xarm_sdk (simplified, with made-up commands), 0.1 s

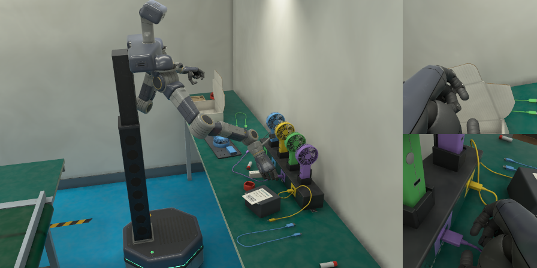R 562 -454 36, 42 0 -91, -1 -100 0, 12, tips 17 27 106, 18 66 107, 6 43 74, -10 40 66, -21 39 60. L 352 349 305, 44 -16 -88, -86 -34 -37, 17, tips 17 -25 106, 17 -70 108, 6 -44 74, -10 -40 66, -22 -39 59. Base. Camera -78 -1961 1051, 16 89 -43, 98 -20 -4
right.set_servo_cartesian([562.3, -453.6, 35.7, -179.7, -24.7, -1.0])
right.set_gripper_position(109)
right.move_thumb(17.5, 27.5, 106.4)
right.move_index(17.7, 66.2, 107.5)
right.move_middle(6.5, 43.3, 74.4)
right.move_ring(-10.1, 40.3, 66.3)
right.move_little(-21.4, 38.9, 60.1)
left.set_servo_cartesian([351.7, 348.8, 305.1, -157.3, -16.9, -75.2])
left.set_gripper_position(150)
left.move_thumb(16.6, -24.6, 106.2)
left.move_index(16.9, -69.6, 108.1)
left.move_middle(6.4, -43.5, 74.2)
left.move_ring(-10.3, -40.4, 66.0)
left.move_little(-21.7, -39.5, 59.2)
base.move(0.0, 0.0, 0.0)

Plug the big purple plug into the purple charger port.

right.set_servo_cartesian([567.9, -452.9, 30.7, -179.8, -24.8, -1.0])
right.set_gripper_position(111)
right.move_thumb(17.5, 27.2, 106.5)
right.move_index(17.7, 66.3, 107.6)
right.move_middle(6.5, 43.4, 74.0)
right.move_ring(-10.2, 40.1, 65.9)
right.move_little(-21.4, 38.8, 59.7)
left.set_servo_cartesian([351.7, 348.8, 305.1, -157.3, -17.0, -75.2])
left.set_gripper_position(153)
left.move_thumb(16.3, -24.3, 106.4)
left.move_index(16.8, -70.0, 108.2)
left.move_middle(6.4, -43.5, 74.3)
left.move_ring(-10.3, -40.3, 65.3)
left.move_little(-21.5, -39.5, 59.2)
base.move(0.3, 0.0, 0.0)
